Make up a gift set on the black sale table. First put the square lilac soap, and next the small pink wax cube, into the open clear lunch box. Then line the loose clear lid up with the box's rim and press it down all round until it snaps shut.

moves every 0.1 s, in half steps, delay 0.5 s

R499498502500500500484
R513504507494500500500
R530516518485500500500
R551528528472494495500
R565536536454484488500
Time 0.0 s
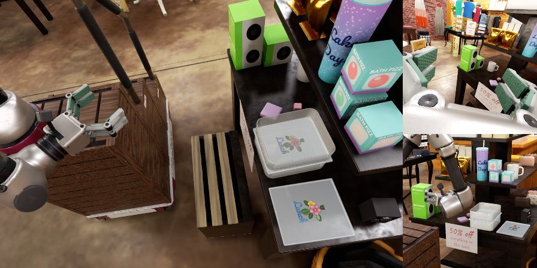C559 R428610345561506579578512439112

R571538537443476481500
R569536537438472477500
R564534533438468476500
R560530532439464472500
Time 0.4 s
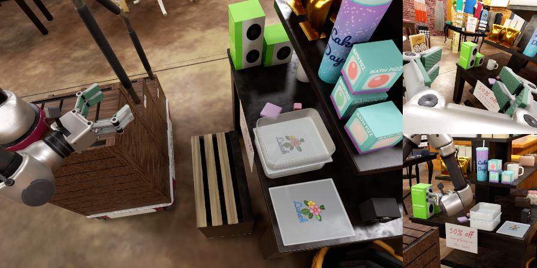C559 R433612348560512579579507439096

R556530529442462470500
R554528529442460470500
R553526526444456469500
R551526526446452469500
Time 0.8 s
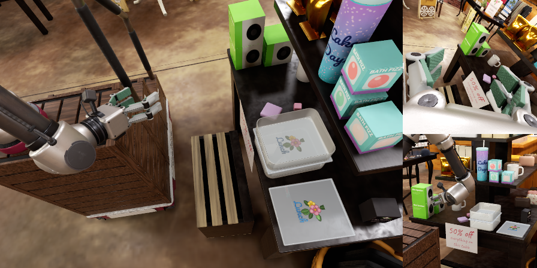C559 R448621355548537579587473459096

R549526525446450469500
R549526527448448468500
R549524527450446468500
R549526525450442468500
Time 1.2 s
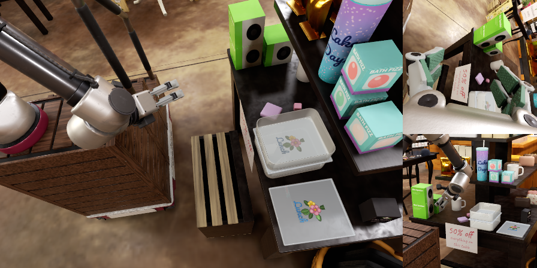C559 R461629362536560572583445504096

R549524525452440469500
R549524527454438471500
R547524527454436471500
R547524525453434473500
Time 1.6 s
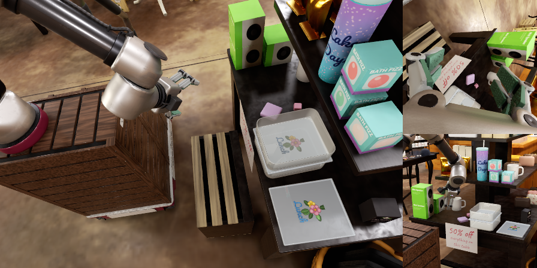C559 R472635367526577558556439556096

R547524525455432476500
R547524525456430478500
R547524525458428481500
R547524525457428483500
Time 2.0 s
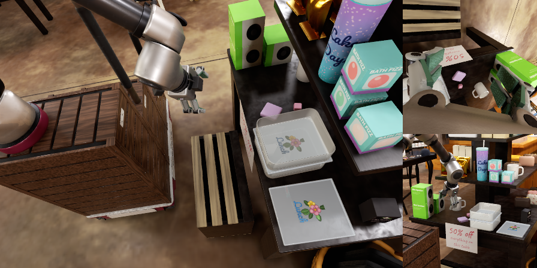C559 R483641372522589540509457590096

R547526525457428484500
R547526525456428486500
R549526525455428490500
R551526526454428492500
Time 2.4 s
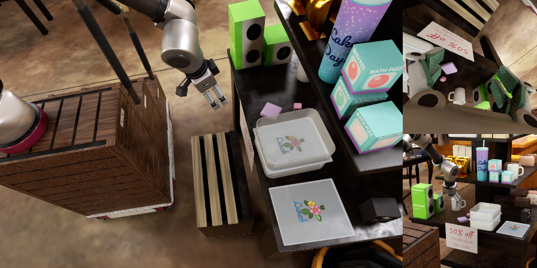C559 R494647377521595522455490589096

R551526526454430492500
R551528526453430492500
R555528527452430494500
R557528527452432496500
